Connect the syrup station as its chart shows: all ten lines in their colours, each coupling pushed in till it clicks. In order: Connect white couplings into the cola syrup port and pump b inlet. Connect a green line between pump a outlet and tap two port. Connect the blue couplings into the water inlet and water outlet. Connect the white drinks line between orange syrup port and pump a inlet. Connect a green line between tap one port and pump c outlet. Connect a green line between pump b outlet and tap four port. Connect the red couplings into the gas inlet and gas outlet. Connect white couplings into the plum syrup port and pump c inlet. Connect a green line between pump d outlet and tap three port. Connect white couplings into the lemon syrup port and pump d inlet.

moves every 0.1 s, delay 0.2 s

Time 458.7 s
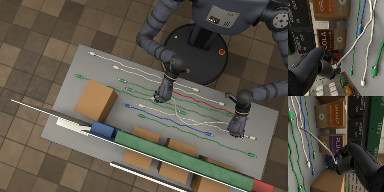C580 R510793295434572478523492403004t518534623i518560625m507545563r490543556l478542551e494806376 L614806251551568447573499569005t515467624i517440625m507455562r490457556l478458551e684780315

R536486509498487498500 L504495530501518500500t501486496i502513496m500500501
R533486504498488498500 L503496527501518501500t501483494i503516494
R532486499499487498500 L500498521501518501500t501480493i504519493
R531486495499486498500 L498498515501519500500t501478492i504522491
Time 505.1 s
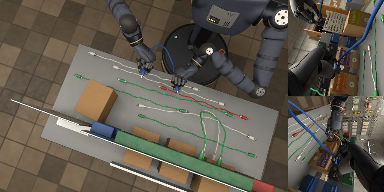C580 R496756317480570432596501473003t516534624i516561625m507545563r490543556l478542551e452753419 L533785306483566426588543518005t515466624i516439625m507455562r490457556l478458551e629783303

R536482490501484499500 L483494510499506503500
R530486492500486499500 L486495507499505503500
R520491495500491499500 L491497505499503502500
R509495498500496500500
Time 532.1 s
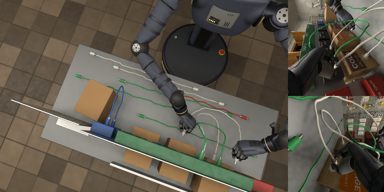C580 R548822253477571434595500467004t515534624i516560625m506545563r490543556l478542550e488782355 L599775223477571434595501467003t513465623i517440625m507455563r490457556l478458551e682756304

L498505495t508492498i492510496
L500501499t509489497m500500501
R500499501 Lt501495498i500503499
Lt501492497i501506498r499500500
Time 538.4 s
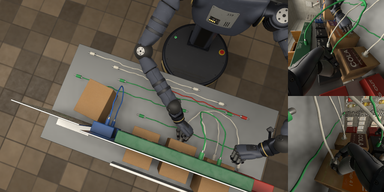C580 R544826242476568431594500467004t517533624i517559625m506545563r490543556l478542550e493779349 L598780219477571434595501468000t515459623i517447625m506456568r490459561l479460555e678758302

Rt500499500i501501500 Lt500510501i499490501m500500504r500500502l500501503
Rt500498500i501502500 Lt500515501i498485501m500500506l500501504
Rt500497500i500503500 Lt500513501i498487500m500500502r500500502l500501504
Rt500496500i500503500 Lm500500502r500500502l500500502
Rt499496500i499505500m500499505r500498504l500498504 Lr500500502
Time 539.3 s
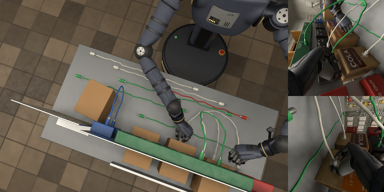C580 R544826242476568431594500467013t516527624i516566625m506544567r490541559l478540553e493779349 L598780219477571434595501468016t515475624i515432626m506456574r490459565l478461559e678758302

R510481532500501500500m500500502r500500502l500500502 L500499501
R512479537m500500502r500500502 Li500501500
R514476540500501500500m500500502l500500502 Lt500499500
R514475541 L502501502t500496500i500504500
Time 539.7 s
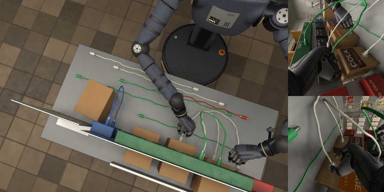C580 R546822249476568431594500467014t516526624i515567625m507545571r490540565l479539556e488781354 L598780219477571434595501468016t515474624i515431626m506456574r490460566l479461559e678758302

R513479538m500500502l500500502 L509504512t500495500i500505500
R511485533 L518507524499499500500t500495500i500505500
R509491523m500499501l501500501 L526511534499498500500t500496500i500505500
R505496514 L530514539499498500500t500496500i500505500
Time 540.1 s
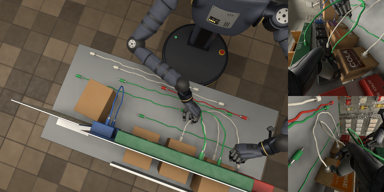C580 R552811268475568431594500465014t516526624i515567625m507544573r490540566l478539559e483783361 L599780221477571434595501468010t515471624i515435626m506456574r490460566l479461559e680758303

R503499508 L531515540499498501500t500496500i501505500
R502500507 L531517538499497501500t500496500
R502499506 L533523527499497500500t501497499i501504499
R502497504 L531528511499496500500t501489497i502512496m500500498r500499498l500500498
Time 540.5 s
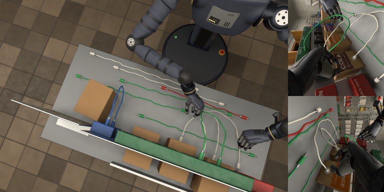C580 R555809275475568431594500465014t516526624i515567625m507543574r490540566l479539560e481785363 L612786236479570431596500471002t515466624i516441626m506456574r490460566l479461559e698758317

R500497498 L521528485499496500500t500497499i500503499m499500500r499500500l500500501e502501503
R497498492 L509526463499497500500t500493498i501506498m500500498r500500499l500500499
R497500492 L500522451499498500500t499500500i499500500m500500497r500500497l500500497
R498500495 L496520449500498500500t500501500i500501500m500500498r500500498l501500498
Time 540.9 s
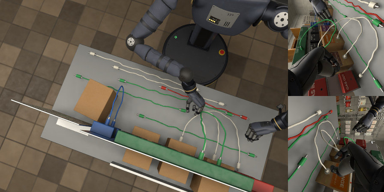C580 R556808277475568431594500465014t516526624i515567625m507543574r490540566l479539560e481785363 L624797241483568429597500477000t516460623i517448624m506456573r490460565l479461559e706756327

R498499493 L495518451499497500500i500499500
R496499488 L496520454t500504501i499495501m500500502r500500502l500500502
R495501488 L497527464499498500500t500508501i499490501r500500502
R496504490 L497532476t500506501i499493501m500500502r500500502l500500502
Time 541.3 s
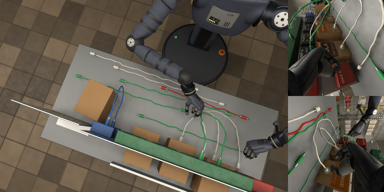C580 R555808274475568431594500465014t516526624i515567625m507543574r490540566l479539560e482784362 L623806220485568428598501480000t515461623i517447625m506456571r490460563l479461557e693766315

R498504495 L498530489t500510500i499490500m500500502
R500503499 L499523497t500507500r500500501e491508498
R500502500 L500513500
R500501500
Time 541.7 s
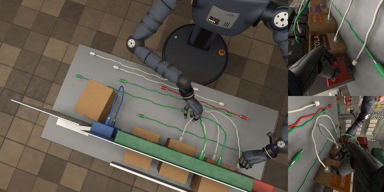C580 R553809269475568431594500465014t516526624i515567625m507543574r490540566l479539560e482783361 L622818208486567427598501481007t515469624i516438625m506456574r490460565l479461559e681774309

L500501500
hold
L500501500
L499510500501500499500
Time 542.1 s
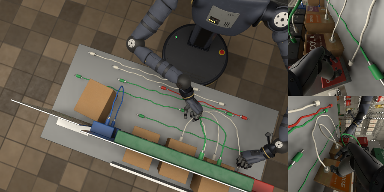C580 R553810269475568431594500465014t516526624i515567625m507543574r490540566l479539560e482783361 L623821208486567427598500482014t515474624i515433625m506456574r490460566l479461559e680774309

L499520500503500499500
L500525500503500499500
L501525500
L500522501
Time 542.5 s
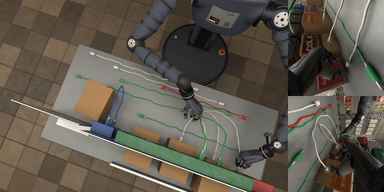C580 R553810270475568431594500465014t516526624i515567625m507543574r490540566l479539560e482783361 L622826208487568428598500481014t515474624i515433625m506456574r490460566l479461559e678776308

L500517500
L500510500
hold
hold
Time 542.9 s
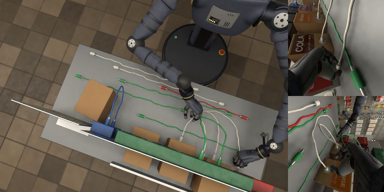C580 R553810269475568431594500465014t516526624i515567625m507543574r490540566l479539560e482783361 L623835208487569429598500481014t515474624i515433625m506456574r490460566l479461559e673780308

hold
Lt500495500i500504500
hold
Lt500495500i500505500
Lt501492498i501508498m500500499r500500499
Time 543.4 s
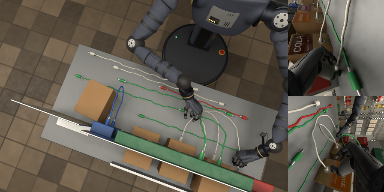C580 R553810270475568431594500465014t516526624i515567625m507543574r490540566l479539560e482783361 L622836208487569429598500481013t515473624i515433625m506456574r490460566l479461559e673781308

Lt501487496i502513496m500500497r500500497l500500497
Lt501492498i501508498l501500497
Lt501495499i501506499m500500497r500500497
L501502500m500500497r500500497l501499498
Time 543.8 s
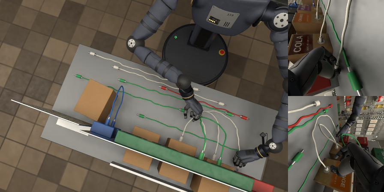C580 R553810270475568431594500465014t516526624i515567625m507543574r490540566l479539560e482783361 L622836208487569429598500481005t515467624i515438625m506456573r490460565l479461559e673781308

Lt501490497i502510497m500500497l500500498
L500503499t501487496i502513495m500500497r500500497l500500498
Lt502484495i503516494m500500497r500500497l500500498
Lt502482493i503518493m500500497l500499498
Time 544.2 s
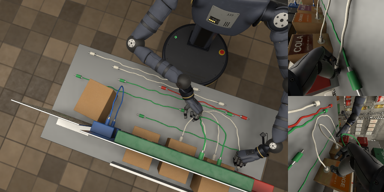C580 R553810270475568431594500465014t516526624i515567625m507543574r490540566l479539560e482783361 L623836208487569429598500481005t515467624i515438625m506456569r490460561l479460555e673781308

Lt503479492i504521492m500500497r500499498l500499498
Lt503477491i505523490m500500497
Lt503475489i505526488r500499499l500499499
Lm500499498r499499499l500499499
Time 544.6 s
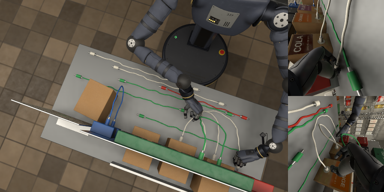C580 R553810270475568431594500465014t516526624i515567625m507543574r490540566l479539560e482783361 L622836208487569429598500481003t515466623i516439625m507456566r490460558l479460553e673781308

Lt504482492i497516492
L501502500t507484493i502514493r500499499l500499499
Lr500499499
L499500499500500500500t508483493i503515493
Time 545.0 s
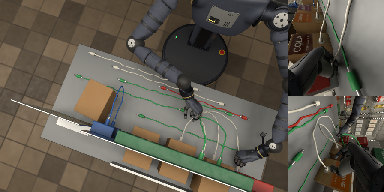C580 R553810270475568431594500465014t516526624i515567625m507543574r490540566l479539560e482783361 L622836208487569429598500482000t510455620i518451620m507455563r490459557l478459551e673781308

Lr500499499
Lt508482492i503515492
Li503516492
L500500500t509482492
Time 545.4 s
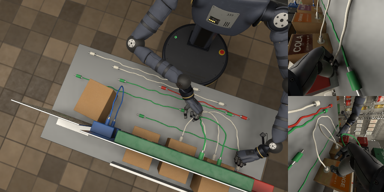C580 R553810270475568431594500465014t516526624i515567625m507543574r490540566l479539560e482783361 L622836208487569429598500482000t509455620i518452621m507455563r490458556l478458551e673781308

hold
Lt509481492i503517491
Lt508482491i503516491
Li504516491
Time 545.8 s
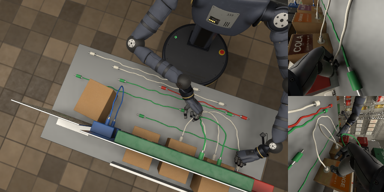C580 R553810270475568431594500465014t516526624i515567625m507543574r490540566l479539560e482783361 L622836208487569429598500482000t509455620i518452622m507455563r490457556l478458551e673781308

Lt508486493i504512494m500500501r500500501l500501501
Lt507500499i502499500m500500502r500502503l501502502
Lt504518503i499481505m500501506r500502506l500501505
Lt503522504i499476506m500501506r500502508l501501505
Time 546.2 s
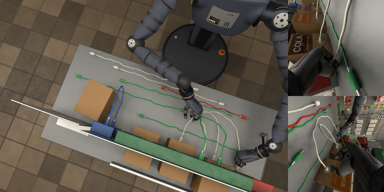C580 R553810269475568431594500465014t516526624i515567625m507543574r490540566l479539560e482783361 L622836208487569429598500482000t508452619i518455620m507455563r490457556l478458551e673781308

Lt504520504i499477506m500500506r500501507
Lt502510502i499485503m500500506l500500502
Lt502503501i499491501m500501505l500500502
Li499494500
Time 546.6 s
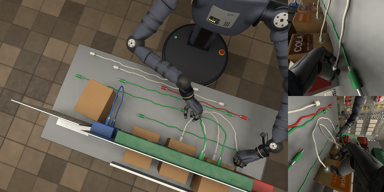C580 R553809270475568431594500465014t516526624i515567625m507543574r490540566l479539560e482783361 L623836208487569429598500482012t512473623i517436626m507456570r490460564l479460556e673781308

L499497500t501499500i498496499
L499488500501500499500t501499500i498498499l500501501
L500478499i499502500
L500473500i500504500
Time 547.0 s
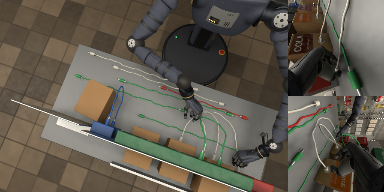C580 R553810269475568431594500465014t516526624i515567625m507543574r490540566l479539560e482783361 L622836208487569429598500481018t513476624i516428626m507457575r490460566l478460558e673781308

L500474500t501499500l501500501
L499479500
L500486500
hold
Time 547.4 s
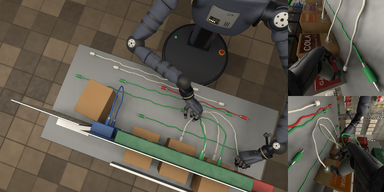C580 R553810270475568431594500465014t516526624i515567625m507543574r490540566l479539560e482783361 L622825208487570429598499482016t514475624i515431626m507457575r490460566l479461559e677776308

hold
hold
hold
hold
hold
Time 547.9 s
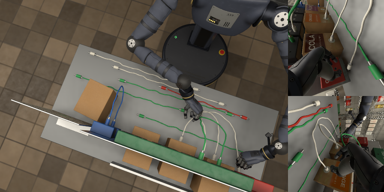C580 R553810269475568431594500465014t516526624i515567625m507543574r490540566l479539560e482783361 L622822208487570430598499482015t515474624i515431625m507457575r490460566l479461560e678774308

L500500501
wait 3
L500509494499497501500
L500519487498494501500
L499525487499494500500
L500524491499495500500
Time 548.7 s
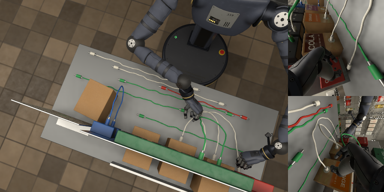C580 R553810270475568431594500465014t516526624i515567625m507543574r490540566l479539560e482783361 L623823207488569429599500483015t515474624i515431625m507457575r490460566l479461560e678775308

L500522496
L501518499
L500510500
hold
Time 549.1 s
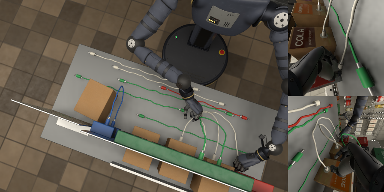C580 R553810269475568431594500465014t516526624i515567625m507543574r490540566l479539560e482783361 L623834203493568427600500490015t515474624i515431625m507457575r490460566l479461560e670780307

Li500502500
Lt501494499i501508498m500500498r500499498l500500498
Lt501490498i502512497m500500497r500500497
Lt501489498i502512497m500500497l501500497
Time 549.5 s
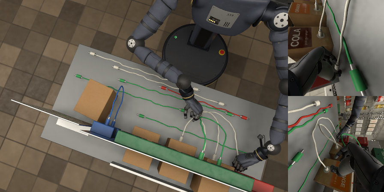C580 R553810269475568431594500465014t516526624i515567625m507543574r490540566l479539560e482783361 L623836203493568427600500490015t515474624i515432625m507457575r490460566l479461560e669782307

Lt501490498i501509498m500500497r500500497
L500501500t501493498i501507498m500500497r500500497l501500497
L500503500t501491498i501509498m500500497r500500497
Lm500500497r500500497l500500498
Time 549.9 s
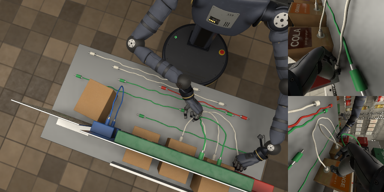C580 R553810269475568431594500465014t516526624i515567625m507543574r490540566l479539560e482783361 L623836203493568427600500490005t515468623i516440624m507457571r491460563l480461557e669782307

Lt501488496i502512496m500500497r499500497l500500498
Lt502484495i503515495m500500497l500500498
Lt502482494i503517493m500500497r500499498l500499498
Lt502479493i503520492
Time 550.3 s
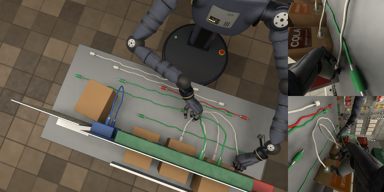C580 R553810270475568431594500465014t516526624i515567625m507543574r490540566l479539560e482783361 L623836203493568427600500490005t515468623i516440624m507457567r490460559l479461554e669782307

Lt503477491i504522490m500499498l500499499
Lt503475490i504523489r499499499l500499499
Lt504474490i505525489m500499499
L501502502r499498499l500499499
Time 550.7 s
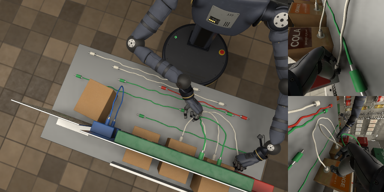C580 R553810270475568431594500465014t516526624i515567625m507543574r490540566l479539560e482783361 L622836203492568427600500490004t515468623i516441624m507456564r491459557l479460552e668782307

L504501511e518497507
L506496521
L507488528500501500500
L505478530500502500500t503477491i504522490
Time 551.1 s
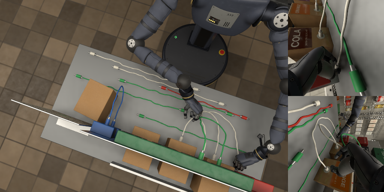C580 R553810269475568431594500465014t516526624i515567625m507543574r490540566l479539560e482783361 L623836205493568427600500490004t515467623i516441624m507455563r490458556l478458551e672781308

L503467529501504500500t503481493i503519492
L500460527501505500500t503478492i503522491
L498454524501505500500t505475490i503524489e526472509
L495452523501506500500t505474489i505525488e521472507
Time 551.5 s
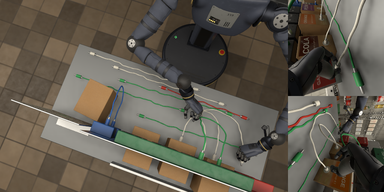C580 R553810269475568431594500465014t516526624i515567625m507543574r490540566l479539560e482783361 L625828217491568428599500488004t514467623i518441625m507455563r490457556l478458551e688776315

L491450519501506500500
L487450517502506500500
L484448514502505500500t504477491i504522490
L482448512501505500500t503481493i503518492
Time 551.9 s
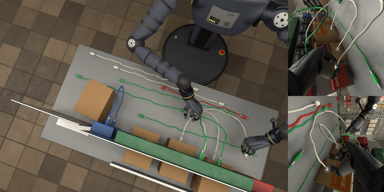C580 R553810270475568431594500465014t516526624i515567625m507543574r490540566l479539560e482783361 L623808227485569429598500480004t515467623i516441624m507455563r490457556l478458551e697765319

L481448511501505500500t503483494i502517493
L480449510501505500500t503489497i500510496m500499499r500499499
L475456502501505500500e484488482
L470467491
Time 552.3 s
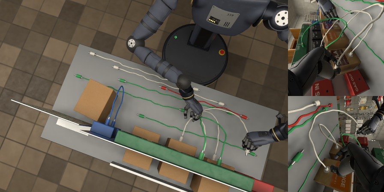C580 R553810269475568431594500465014t516526624i515567625m507543574r490540566l479539560e482783361 L615785233480570432596500472005t515467623i516441624m507455563r490457556l478458551e697758317

L470486480500502500500
L475503475500501500500
L483513476t502487496i502512496m500500501
L490515480
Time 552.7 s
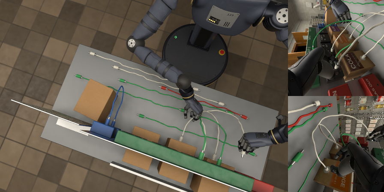C580 R553810270475568431594500465014t516526624i515567625m507543574r490540566l479539560e482783361 L604772230477571433595500467006t516468624i516440624m507454562r490457555l478458551e688755308

L494515484t502489497i502510497
L495513487
L497508492i501511497
Lt501489497
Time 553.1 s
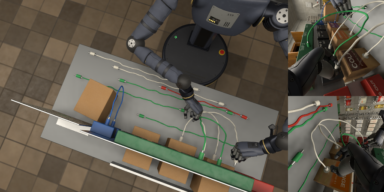C580 R553810269475568431594500465014t516526624i515567625m507543574r490540566l479539560e482783361 L598778221477571434594500467006t516468624i516440624m507454563r490457555l478458551e679758303

hold
hold
hold
hold
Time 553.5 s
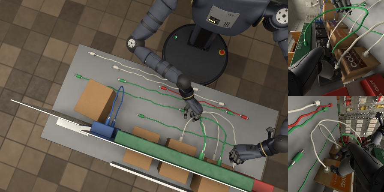C580 R553810269475568431594500465014t516526624i515567625m507543574r490540566l479539560e482783361 L597780219477571433594500467006t516468624i516440625m507454563r490457555l478458551e677759302

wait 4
L499499499501502499500
L499498498503504499500
L498497498503504499500
L498497498502504499500
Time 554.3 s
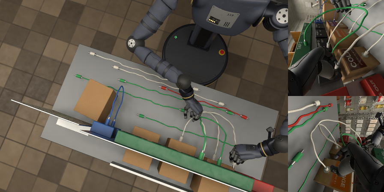C580 R553810269475568431594500465014t516526624i515567625m507543574r490540566l479539560e482783361 L597780219477571434594500466006t516468624i516440625m507454563r490457555l478458551e676759301

L498498498
L499499496
L499500495
L498500494
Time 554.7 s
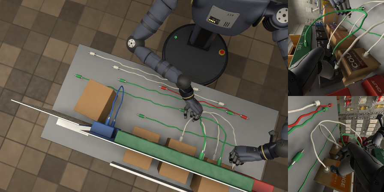C580 R553810269475568431594500465014t516526624i515567625m507543574r490540566l479539560e482783361 L597779218474574438592500461006t516468624i516440625m507454563r490457555l478458551e673758300

L497500493501501500500
L497499493500502500500
L498499495t500486496i503514495
L500500497500500500500t499483494i503517493
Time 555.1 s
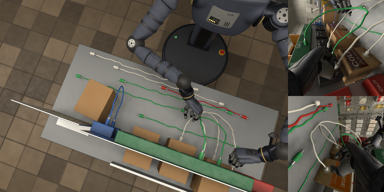C580 R553810270475568431594500465014t516526624i515567625m507543574r490540566l479539560e482783361 L596779215474574438592500461006t516468624i516440625m507454563r490457555l478458551e670757298

Lt499481493i503520492
Lt500478491i504522490
Lt501475490i505525489
L499500498t501472488i505528486
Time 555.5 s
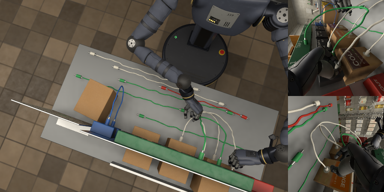C580 R553810270475568431594500465014t516526624i515567625m507543574r490540566l479539560e482783361 L596779214473574439591500460005t517467624i516441625m507454563r490457555l478458551e668757298

L499500495500502500500t501471487i506529485
L498500492500504500500
L498501490499504500500
L498501489499504500500
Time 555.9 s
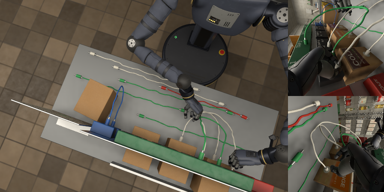C580 R553809270475568431594500465014t516526624i515567625m507543574r490540566l479539560e482783361 L596779214472574439591500459004t517467623i517441625m507454563r490457555l478458551e667757297

L498501489499504500500
L498500491
L496501491499499500500t498473488
L495502491500496501500t500472487
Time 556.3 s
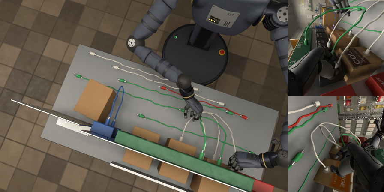C580 R553809270475568431594500465014t516526624i515567625m507543574r490540566l479539560e482783361 L595779212468574441588500452004t519466623i516440625m507454563r490457555l478458551e662756295

R499502498
L497503492499498500500
L498503498499496500500
L500502504499494500500e518502506
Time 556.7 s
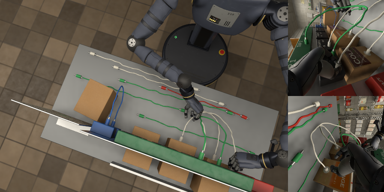C580 R554809270475568431594500465014t516526624i515567625m507543574r490540566l479539560e483783361 L595778212469574441589500454003t520466623i516440625m507454563r490457555l478458551e662756295

L500501504e513500504
Le504499501
hold
hold
